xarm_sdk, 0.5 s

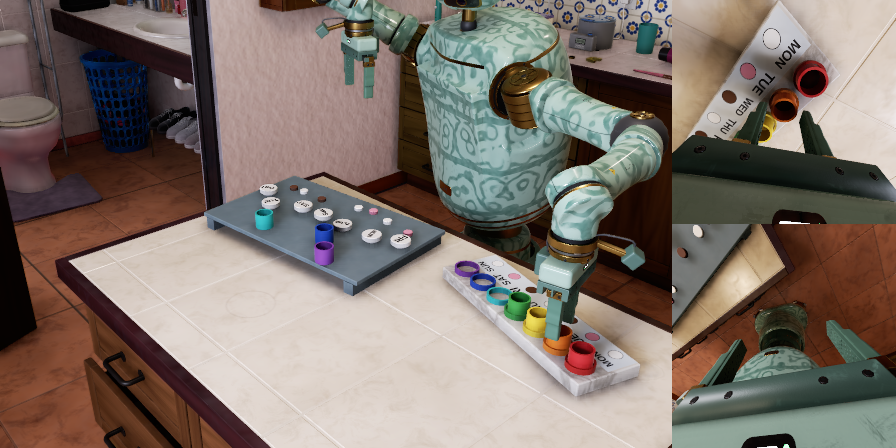R 355 -96 224, 0 0 -100, 0 -100 0, 110. L 345 717 70, 0 0 -100, 84 55 0, 45. Base. Camera 974 1478 701, -30 -84 -44, -94 34 -1
right.set_servo_cartesian([354.5, -96.5, 224.4, 179.9, 0.1, 0.0])
right.set_gripper_position(850)
left.set_servo_cartesian([345.3, 717.5, 70.3, -179.8, 0.0, 123.0])
left.set_gripper_position(351)
base.move(0.0, 0.0, 0.0)

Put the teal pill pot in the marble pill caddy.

right.set_servo_cartesian([354.4, -96.7, 224.4, 180.0, 0.1, 0.0])
left.set_servo_cartesian([393.8, 632.7, 106.4, -179.8, -0.1, 123.0])
left.set_gripper_position(405)
base.move(-0.1, 0.2, 0.0)
